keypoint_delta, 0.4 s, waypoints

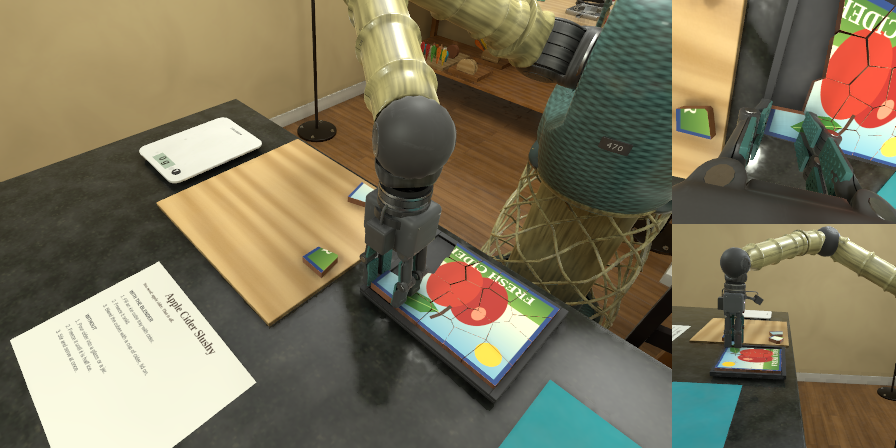R 82 461 384, 0 100 0, 68 0 -73, 42. Camera 505, 0 68 73, 100 0 0

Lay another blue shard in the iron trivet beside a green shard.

R500500500492501508506501493
